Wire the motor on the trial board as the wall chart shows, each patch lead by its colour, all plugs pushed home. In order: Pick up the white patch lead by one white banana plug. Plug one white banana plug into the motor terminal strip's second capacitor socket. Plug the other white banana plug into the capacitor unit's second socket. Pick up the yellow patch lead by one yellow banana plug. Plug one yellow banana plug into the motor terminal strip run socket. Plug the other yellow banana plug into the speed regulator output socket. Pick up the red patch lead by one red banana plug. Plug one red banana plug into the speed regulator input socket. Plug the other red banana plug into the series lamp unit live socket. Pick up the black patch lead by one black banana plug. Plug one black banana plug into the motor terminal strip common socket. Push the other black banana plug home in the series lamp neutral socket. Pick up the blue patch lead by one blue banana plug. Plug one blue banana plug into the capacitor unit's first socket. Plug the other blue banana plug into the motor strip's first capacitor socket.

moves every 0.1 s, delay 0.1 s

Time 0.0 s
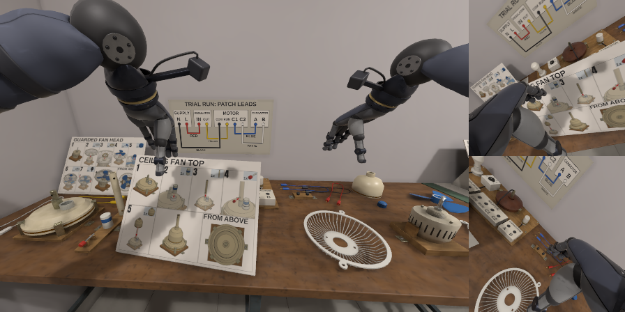C518 R572533355500600500484500599096t515488623i521606624m504606625r487607622l472604602e609512263 L459532333500600500516500401096t515512623i521394624m504394625r487393622l472396602e398515270 E491518

hold
R500499500 L500499500
R500496500e500496500 L500496500e500496500
R500493500e500492500 L500493500e500492500
R500489499e500489500 L500489500e500489500
R500486499e500486500 L500486499e500486500
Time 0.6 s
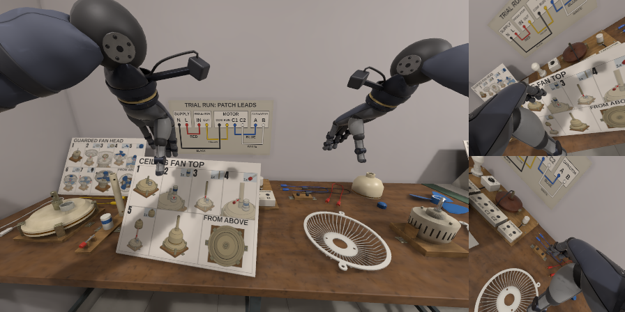C518 R572533355500600500484500599096t515488623i521606624m504606625r487607622l472604602e609512263 L459532333500600500516500401096t515512623i521394624m504394625r487393622l472396602e399515270 E491518

R500482500e500482500 L500483499e500483500
R500480500e500480500 L500480500e500480500
R500477500e499479501 L500477500e501479500
R500475500e498479501 L500475500e502478500
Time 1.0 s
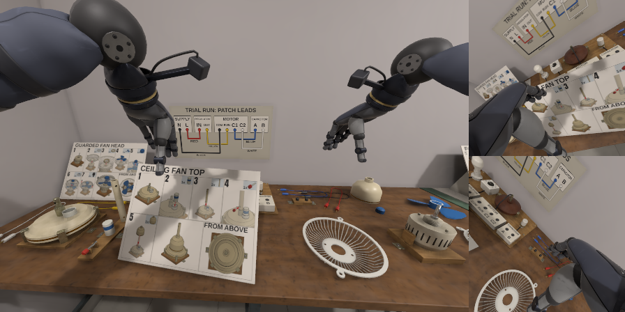C518 R572533355500600500484500599096t515488623i521606624m504606625r487607622l472604602e609512263 L459531333500600500516500401096t515512623i521394624m504394625r487393622l472396602e399515270 E491518

R500477500e499479500 L500476500e501479500
R500480500e500479500 L500479500e500480500
R499479500e500479500 L500479500e500480500
R499478500e500479500 L500479500e500479500
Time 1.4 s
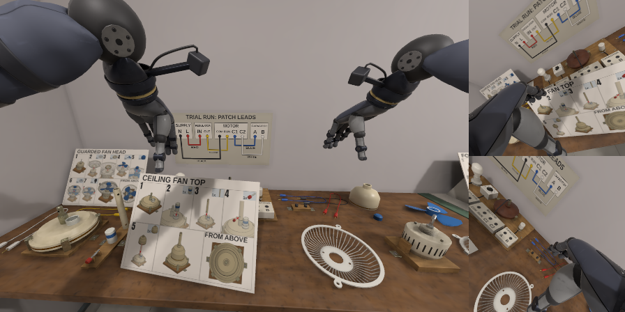C518 R572532355500600500484500599096t515488623i521606624m504606625r487607622l472604602e608511263 L459530333500600500516500401096t515512623i521394624m504394625r487393622l472396602e399514270 E491518

R500479500e500479500 L500479499e500479500
R500479499e500480500 L500479499e500479500
R500480499e501480500 L500480500e499480500
R500480500e500479500 L500480500e500479500
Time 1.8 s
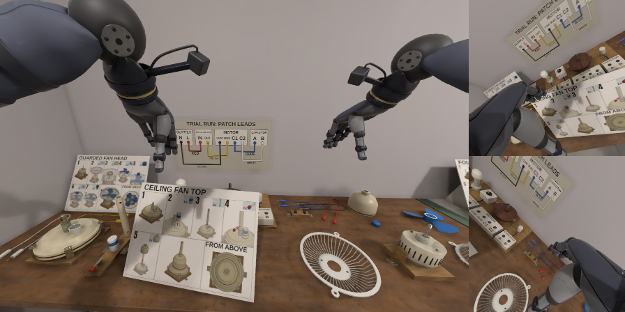C518 R572531355500600500484500599096t515488623i521606624m504606625r487607622l472604602e608511263 L459530333500600500516500401096t515512623i521394624m504394625r487393622l472396602e399514270 E491518

R500480500e500479500 L500480500e499480500
R500478500e500479500 L499479500e500479500
R500479500e500479500 L499480500e500479500
R500479500e500479500 L500479500e500479500
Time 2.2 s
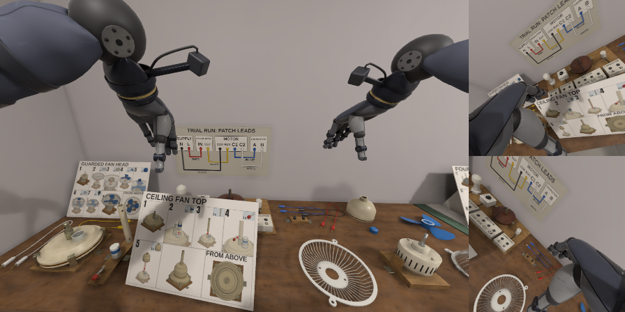C518 R572531355500600500484500599096t515488623i521606624m504606625r487607622l472604602e608511263 L459530333500600500516500401096t515512623i521394624m504394625r487393622l472396602e399514270 E491518

R500479500e500479500 L500479500e500479500
R500478500e500479500 L500478500e500479500
R500479500e500479500 L500479499e500479500
R500480499e501480499 L500480499e500479500
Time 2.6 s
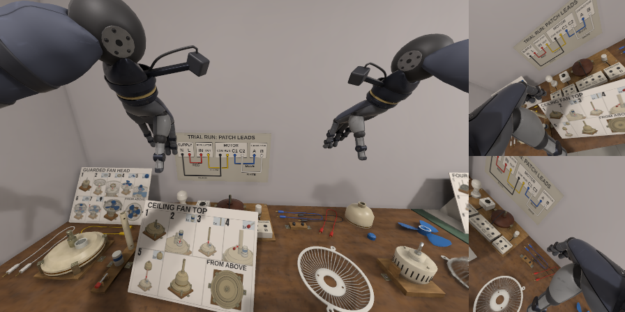C518 R572531355500600500484500599096t515488623i521606624m504606625r487607622l472604602e608511263 L459530333500600500516500401096t515512623i521394624m504394625r487393622l472396602e399514270 E491518

R500480499e500479500 L500479500e500479500
R500480500e500479500 L500479500e500479500
R500479500e500479500 L500479500e500479500
R500478500e500479500 L500479500e500479500
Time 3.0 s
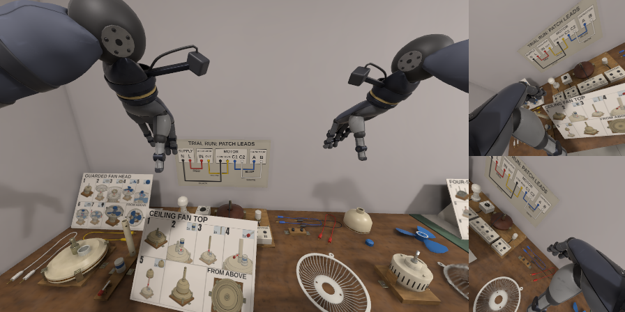C518 R572532355500600500484500599096t515488623i521606624m504606625r487607622l472604602e608511263 L459530333500600500516500401096t515512623i521394624m504394625r487393622l472396602e399514270 E491518

R500478500e500479500 L500479500e500479500
R499479500e500479500 L500479500e500479500
R500480500e500479500 L500479500e500479500
R500480500e500480500 L500480500e500480500
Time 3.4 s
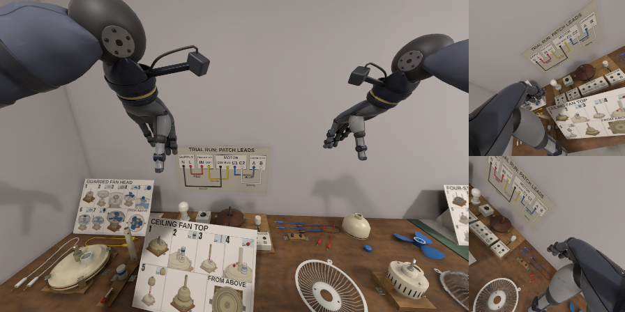C518 R572532355500600500484500599096t515488623i521606624m504606625r487607622l472604602e608511263 L459530333500600500516500401096t515512623i521394624m504394625r487393622l472396602e399514270 E491518

R500480500e500481500 L500481500e500481500
R500480500e500481500 L500480499e500481500
R500480499e500480500 L500480499e500480500
R500480499e500480500 L500480500e500480500
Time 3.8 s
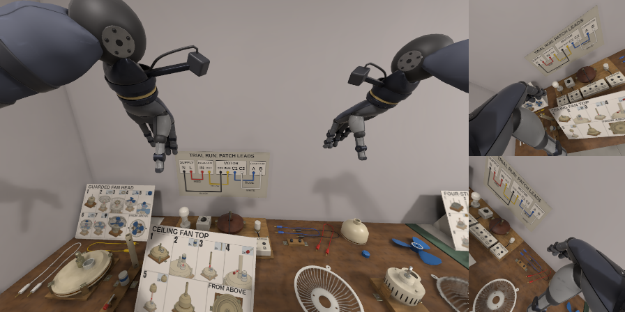C518 R572531355500600500484500599096t515488623i521606624m504606625r487607622l472604602e608511263 L459530333500600500516500401096t515512623i521394624m504394625r487393622l472396602e399514270 E491518

R500480500e500480500 L500480500e500480500
R500481500e500480500 L500480500e500480500
R500481500e501480500 L500481500e499481500
R500483500e502481500 L500484500e498481500
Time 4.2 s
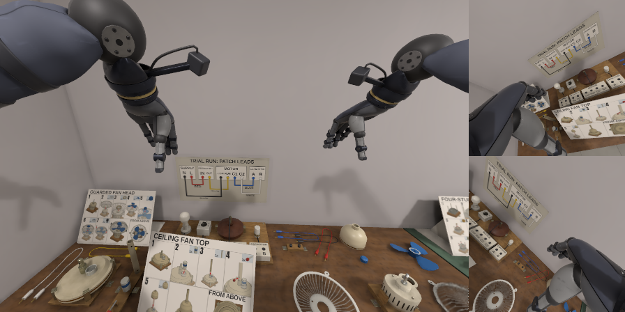C518 R572532355500600500484500599096t515488623i521606624m504606625r487607622l472604602e608511263 L459530333500600500516500401096t515512623i521394624m504394625r487393622l472396602e399514270 E491518

R500486500e502483499 L499487500e497483500
R500490500e501488499 L499490500e498488500
R499494500e500493500 L500493500e500493500
R499497500 L500497500
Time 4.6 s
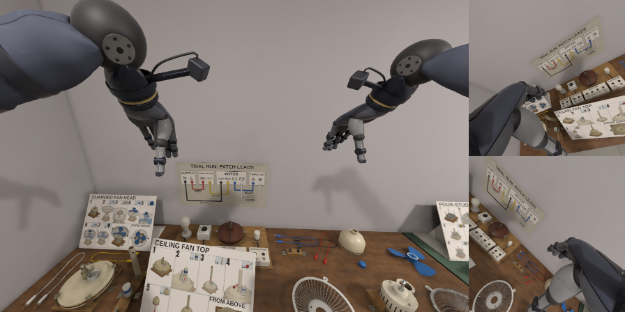C518 R572533355500600500484500599096t515488623i521606624m504606625r487607622l472604602e609512263 L459532333500600500516500401096t515512623i521394624m504394625r487393622l472396602e398515270 E491518

hold
hold
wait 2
Ri499500500m500495500r500499500
Ri497500500m500471496r500482501l500495503
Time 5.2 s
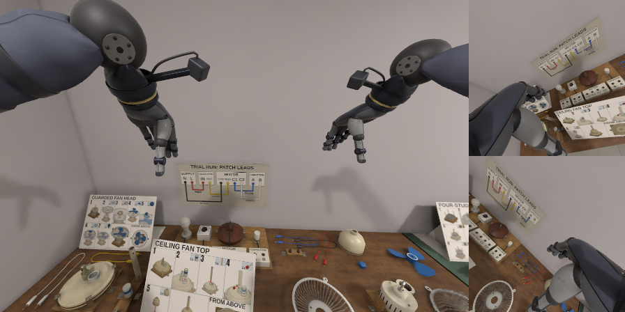C518 R572533355500600500484500599096t515488623i521606624m504606625r487607622l472604602e609512263 L459532333500600500516500401096t515512623i521394624m504394625r487393622l472396602e398515270 E491518

Ri495500500m501447477r501452490l503467506
Ri495500500m502447460r502438461l507440489
Rm502469455r502456449l507443460
Rm501489471l502471455
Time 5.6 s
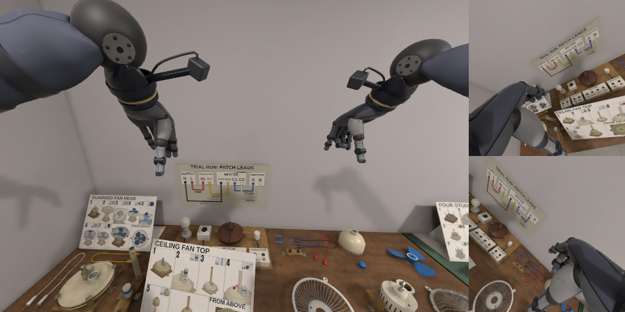C518 R572533355500600500484500599074t515488623i516605624m505548595r489547598l477555602e609512263 L459532333500600500516500401096t515512623i521394624m504394625r487393622l472396602e398515270 E491518

Rm500499489r501498481
Rm500499497l501501489
Rr500500495l501500495
Lm500501500
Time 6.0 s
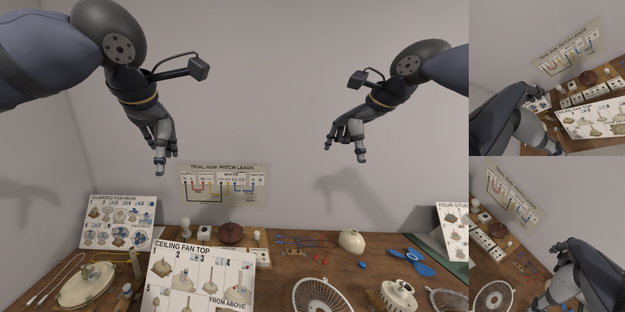C518 R572533355500600500484500599072t515488623i515605624m506544575r490540568l479539562e609512263 L459532333500600500516500401096t515512623i521394624m504394625r487393622l472396602e398515270 E491518

Li498500500m500515500r500508501l500501501
Li496500500m500547485r500538496l502520507
Li495500500m501555465r502563471l505552498
Lm502542453r502554450l507562471
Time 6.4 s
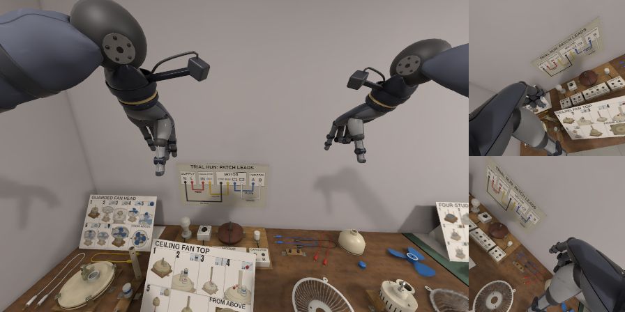C518 R572533355500600500484500599072t515488623i515605624m506543575r490540566l479539559e609512263 L459532333500600500516500401086t515512623i518395624m504428618r487419621l473408608e398515270 E491518

Li498500500m502518464r502526452l505541452
Lm501505483r501505473l502513464
Lm501501495l500501485
Lr500500497l501500498
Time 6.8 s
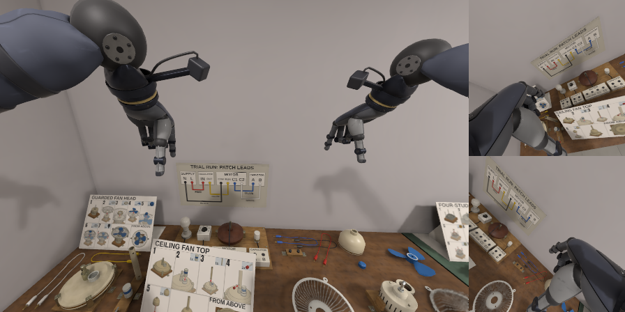C518 R572533355500600500484500599072t515488623i515605624m506543575r490540566l479539559e609512263 L459532333500600500516500401072t515512623i516395624m506457575r490460568l478461564e399515270 E491518

Rt500504501i500491502 Lt500496501i500504501m500500499l501500496
Rt500512502i500483502 Lt500488501i500511501
Ri500484501 Li500511501l500499497
Rt500513500i500489500 Lt500487500i500513500
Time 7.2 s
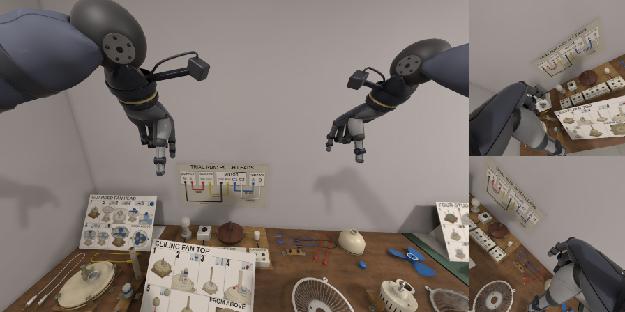C518 R572533355500600500484500599058t515495625i515593626m506543575r490540566l479539559e609512263 L459532333500600500516500401060t515504624i516403625m506457574r490460566l479461560e399515270 E491518

Rt500509500i500489500 Lt500488500i500513500
Rt500509499i500488500 Lt500486500i500513500
Rt500511500i500489500 Lt500486500i500513500
Rt500510500i500488500 Lt500488500i500512500
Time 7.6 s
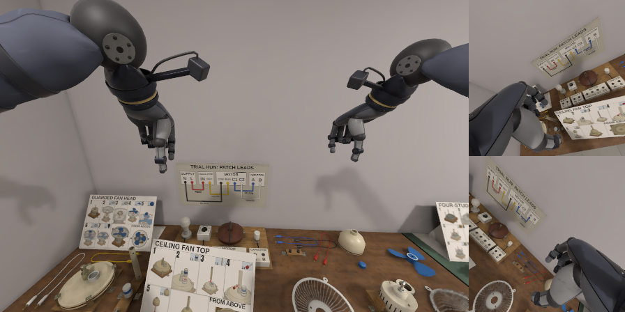C518 R572533355500600500484500599038t515508624i515578626m506543575r490540566l479539559e609512263 L459532333500600500516500401036t515489624i516419625m506457574r490460566l479461560e399515270 E491518

Rt500511500i500494500 Lt500490500i500512500
Rt500509500i500494500 Lt500492500i500504500
Rt500510500 Lt500497500i500504500
Rt500503499i500492498 Lt500497500
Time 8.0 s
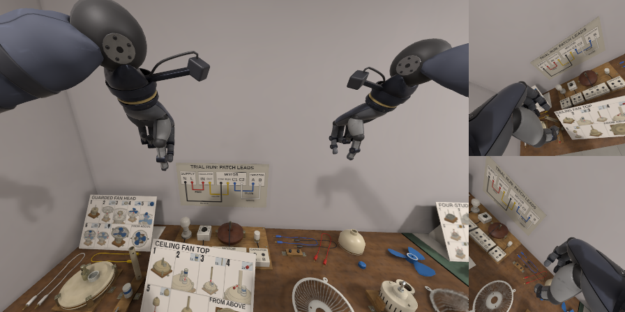C518 R572533355500600500484500599021t515520625i515570626m506543574r490540566l479539559e609512263 L459532333500600500516500401019t515477624i516430625m506457574r490460566l479461560e399515270 E491518

Rt501514497i502482495m500500498r500500498l500500498
Rt500502500i500498500m500501500r500500501l500499500 Lt501486497i501513497m500500498r500499498l500500498
Rt501511498i501493498m500501498r500500499l500500499 Lt500496499i500504499m500499500r500500499l501500500
Rt499496501i498510502m500500501r500500501l500500501 Lt501488497i501512497m500500498r500500498l500500498
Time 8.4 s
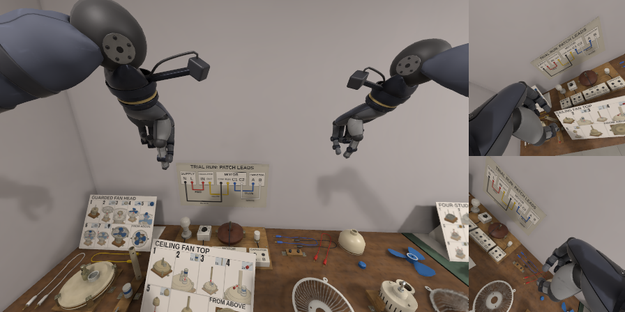C518 R572533355500600500484500599007t516529623i516559624m506543573r490540565l478539559e609512263 L459532333500600500516500401007t516469623i516438624m506457573r490460565l478461559e399515270 E491518

Rm500500501 Lt499506502i499494502m500500501r500500501l500500501
hold
Ri500503501 Lt499508502
hold
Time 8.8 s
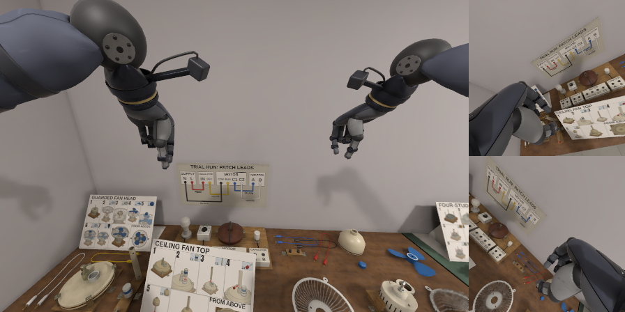C518 R572533355500600500484500599014t515527624i515566625m506544574r490540566l478539559e609512263 L459532333500600500516500401011t515472624i516435625m506456574r490460566l478461559e399515270 E491518

hold
E502509
E509532
E518564
E526591
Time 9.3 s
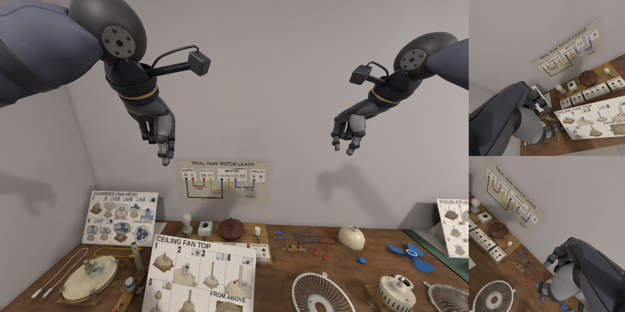C520 R574532354500600500485500599015t515526624i515567625m506544574r490540566l478539559e609511261 L460531333500600500515500401014t515474625i515434626m506456574r490460566l478461560e399514271 E491520

E529603
E527594
E519565
hold
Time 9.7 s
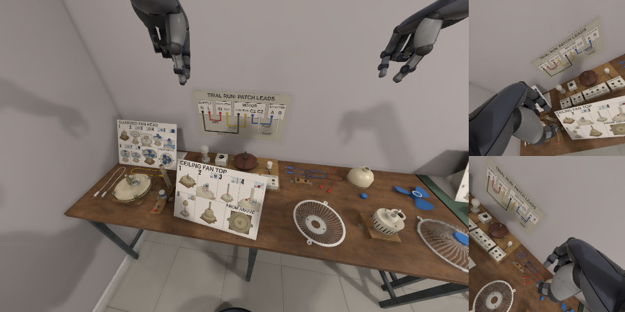C544 R588523345500600500497500600015t515526624i515567625m506544574r490540566l478539559e612501249 L473521338500600500503500400014t515474625i515434626m506456574r490460566l478461560e405504284 E498543

hold
hold
hold
hold
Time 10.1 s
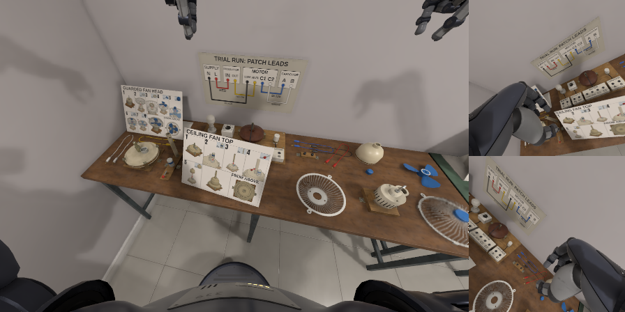C550 R592520343500600500501500600015t515526624i515567625m506544574r490540566l478539559e613499246 L477519340500600500499500400014t515474625i515434626m506456574r490460566l478461560e407502288 E500550

hold
R501503495503500504500 L496506502501501499500
R501507489506500508500 L491513504502502498500
R500515484508500510500 L486522506503503497500
R498523481510500512500 L482528507504504497500
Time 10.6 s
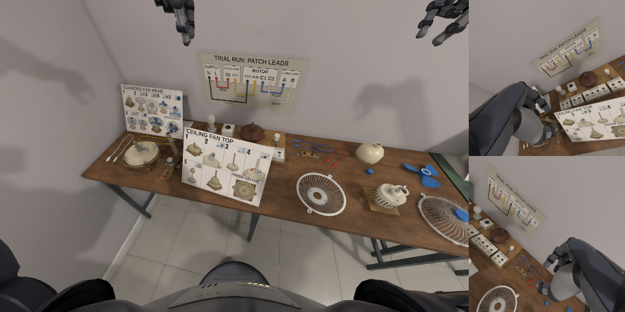C550 R592522340492600506501494600015t515526624i515567625m506544574r490540566l478539559e617503242 L475523341502600502497502400014t515474625i515434626m506456574r490460566l478461560e404504288 E500550

R494534481510500513500 L477535508505504496500
R491542483509499511500 L475539509505503495500
R489544487507499509500 L475538509505502495500e467529488
R488543492506499507500 L477535508505502496500e471525486
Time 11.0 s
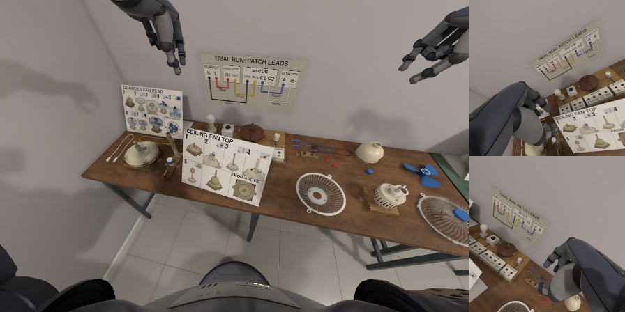C550 R589538333475595520503479598015t515526624i515567625m506544574r490540566l478539559e631527234 L465538346509599509493510401014t515474625i515434626m506456574r490460566l478461560e389517287 E500550

R486543495505499505500 L478534506504501496500
R484545498504499503500e496587527 L478536506504501496500
R483547502502499502500 L476537506505500496500
R481547504502499500500 L475537504505499496500
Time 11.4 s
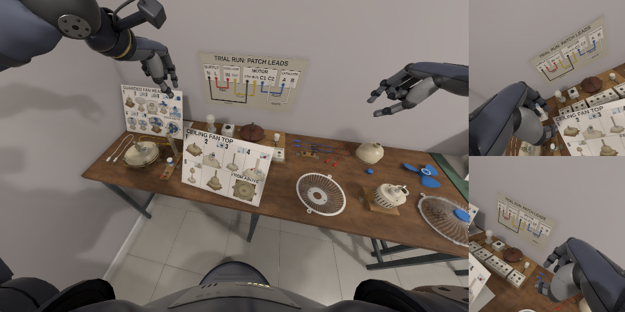C550 R582557332468591527503472596015t515526624i515567625m506544574r490540566l478539559e634565241 L455554349515598516492517402014t515474625i515434626m506456574r490460566l478461560e377528281 E500550

R479544508502499499500 L475536502505499496500
R478542512501499498500 L476536502504499495500
R477539517e496507510 L477537502504499496500
R476535522500500497500e492512522 L477538503504498496500
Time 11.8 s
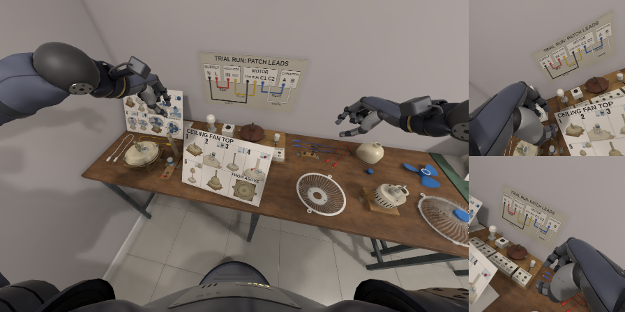C550 R573576336469591529501470595015t515526624i515567625m506544574r490540566l478539559e631580243 L445570351521595522495524403014t515474625i515434626m506456574r490460566l478461560e368541272 E500550

R477527525501501497500 L479534502504498496500
R478517526501501497500 L482530501503498497500
R481509522 L486523500502499498500
R486504517500500498500 L491516500502499498500
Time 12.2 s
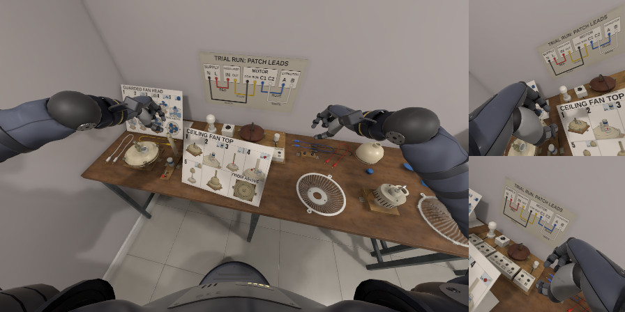C550 R563587347473592529501470595015t515526624i515567625m506544574r490540566l478539559e626587255 L437584351525593528498529404014t515474625i515434626m506456574r490460566l478461560e363549262 E500550

R493501510 L495508499
R498500503501501500500 L499503499
hold
hold
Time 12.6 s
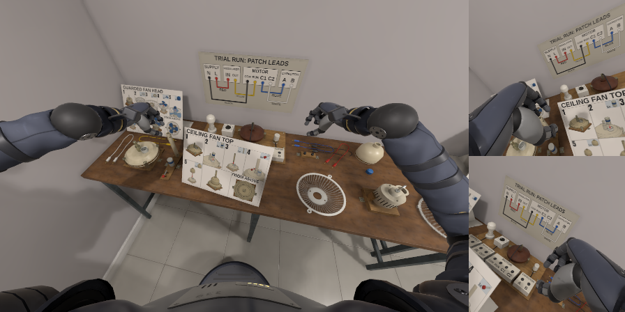C550 R560588351474592530501469595015t515526624i515567625m506544574r490540566l478539559e622591262 L435588351526592529499531405014t515474625i515434626m506456574r490460566l478461560e362551259 E500550

hold
B500500505
B500500516
B500500531
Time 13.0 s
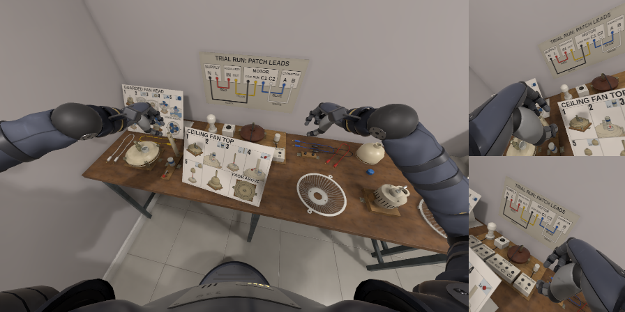C550 R560588351474592530501469595015t515526624i515567625m506544574r490540566l478539559e622591261 L435588351526592529499531405014t515474625i515434626m506456574r490460566l478461560e362551260 E500550

R498499500 L498500499 B500500545
L497500499 B500500556
L497500499 B500500564
R499500500 B500500569
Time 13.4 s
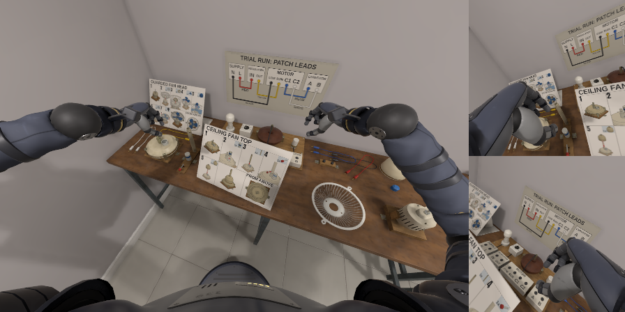C550 R560587351474592530501469595015t515526624i515567625m506544574r490540566l478539559e622591259 L435588351526592529499531405014t515474625i515434626m506456574r490460566l478461560e363551262 E500550

R499500500500499500500 B500500572
B500500571
B500500568
B500500561
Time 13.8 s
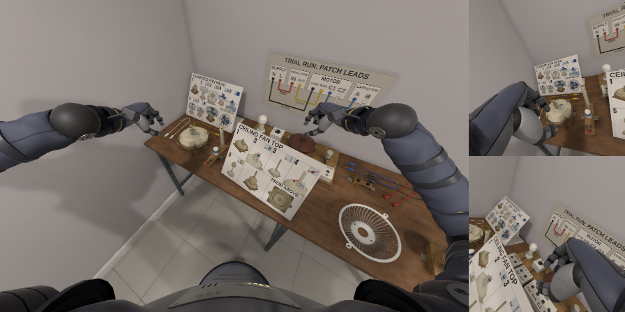C550 R560588351474592530500469595015t515526624i515567625m506544574r490540566l478539559e622591259 L435588351526592529499531405014t515474625i515434626m506456574r490460566l478461560e363551262 E500550

B500500552
B500500540
R502500499 B500500526
R503500499 L502500501 B500500512
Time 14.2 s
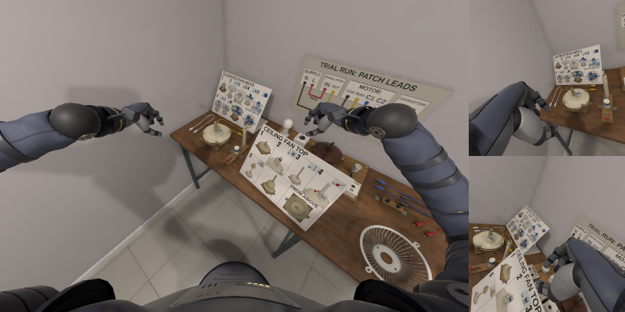C550 R560587351474592530500469595015t515526624i515567625m506544574r490540566l478539559e622591261 L435588351526592529499531405014t515474625i515434626m506456574r490460566l478461560e363551260 E500550

R503500499500501500500 L503500501 B504500502
B513500500
B523500500
B533500501
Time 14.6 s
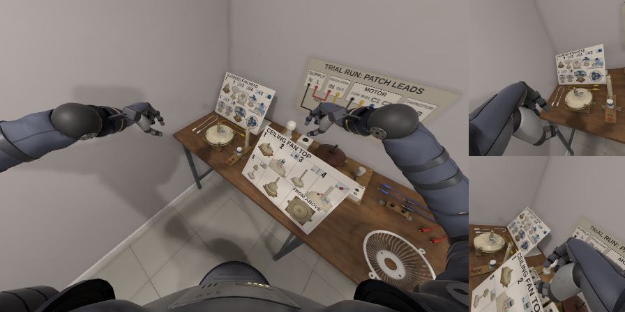C550 R560587351474592531501469595015t515526624i515567625m506544574r490540566l478539559e621591262 L435587352526592530499531405014t515474625i515434626m506456574r490460566l478461560e362552260 E500550

B542500502
B550500503
B557500503
B562500503
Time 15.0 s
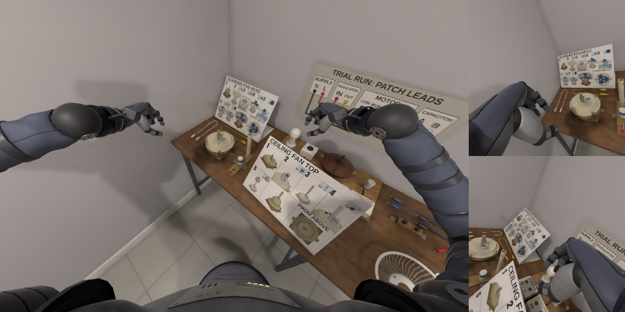C550 R560587351474592530501469595015t515526624i515567625m506544574r490540566l478539559e622591259 L435588351526592530499531405014t515474625i515434626m506456574r490460566l478461560e362551257 E500550

B565500503
B566500504
B566500504
B565500504
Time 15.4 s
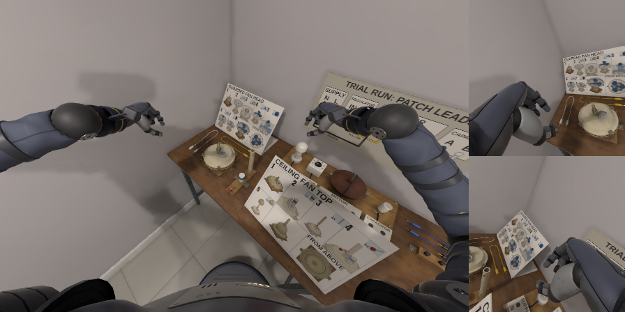C550 R560588350474592530501469595015t515526624i515567625m506544574r490540566l478539559e622591258 L435588351526592529499531405014t515474625i515434626m506456574r490460566l478461560e362551256 E500550

B561500503
L500499499 B556500503
B549500503
B541500503
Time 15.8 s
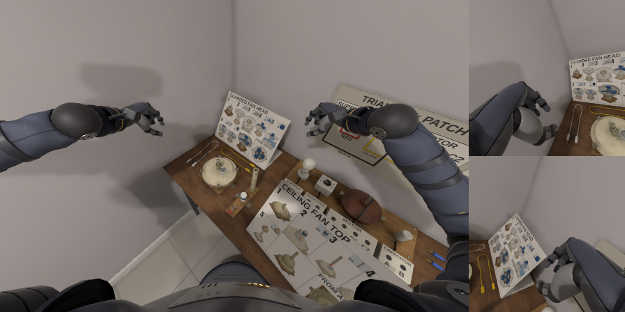C551 R560588350474592530501469595015t515526624i515567625m506544574r490540566l478539559e622591258 L435588351526592529499530405014t515474625i515434626m506456574r490460566l478461560e362551256 E500550

B532500501
B523500501
B512500501
hold
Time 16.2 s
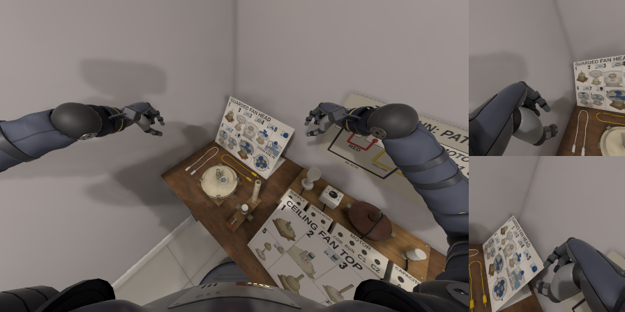C551 R560588350474592530501469595015t515526624i515567625m506544574r490540566l478539559e622591260 L435588351526592529499530405014t515474625i515434626m506456574r490460566l478461560e362551258 E500550

hold
hold
hold
hold
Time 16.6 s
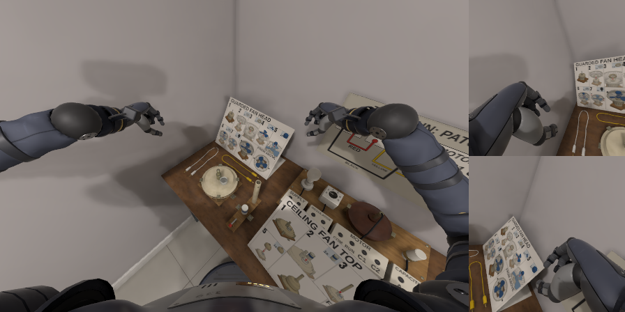C550 R560587351474592530501469595015t515526624i515567625m506544574r490540566l478539559e622591263 L435587352526592530499531405014t515474625i515434626m506456574r490460566l478461560e362551260 E500550

hold
hold
hold
L501507501498497500500
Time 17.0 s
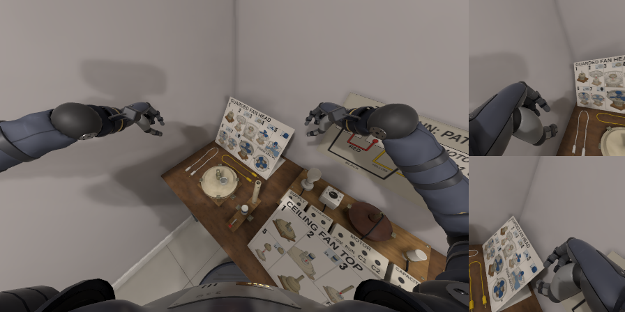C550 R560588350474592530501469595015t515526624i515567625m506544574r490540566l478539559e622591262 L435588351526592529499531405014t515474625i515434626m506456574r490460566l478461560e362551259 E500550

L501517504496493500500
L502528507495490501500
L503535509494489502500
L503541510493488502500
